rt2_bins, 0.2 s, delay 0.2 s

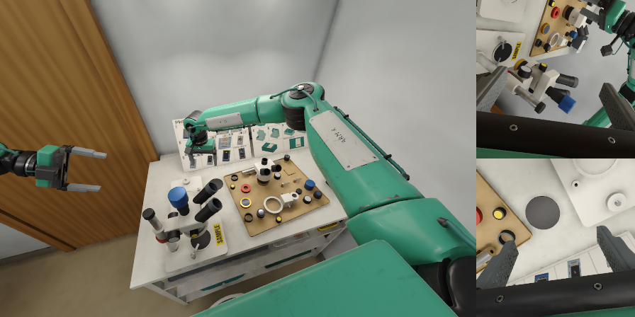R 684 -33 184, 0 0 -100, 34 94 -1, 94. L 585 292 326, -3 -87 -50, 25 -49 83, 110. Base. Camera 136 -23 695, 70 -22 -68, -30 -95 0

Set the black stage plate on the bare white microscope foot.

0 129 119 106 130 128 104 37 128 128 128 128 128 128 0 128 128 128
